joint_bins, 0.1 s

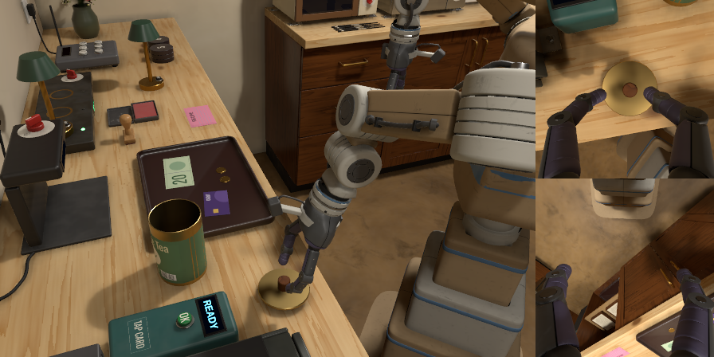R joints 131 -11 -89 88 -84 38 102, 283 15 172, 0 0 -100, 0 100 0, 126, tips 0 -74 146, 0 74 147. L joints -12 120 7 132 -63 -6 -92, 327 489 61, 30 22 -93, 59 -81 0, 45, tips 0 31 146, 0 -31 147. Torso joints 473. Camera 131 963 622, 36 -73 -58, -90 -44 0

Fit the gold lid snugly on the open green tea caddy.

128 128 128 128 128 128 128 255 128 128 128 128 128 128 122 128 130 127 131 125 129 71 128 126 128 128 130 128 128
